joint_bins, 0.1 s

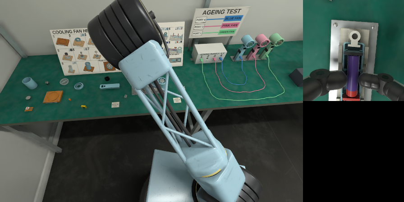R joints -60 46 -40 105 54 49 -28, 615 374 45, -4 17 -98, 96 28 1, 15, tips 0 -21 157, 30 116 164, 0 17 159, -30 117 163. Torso joints 458. Camera 9 216 796, 54 10 -83, 18 -98 0

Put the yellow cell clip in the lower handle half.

125 126 125 129 127 127 134 44 128 126 128 128 131 126 128 130 128 128 131 126 128
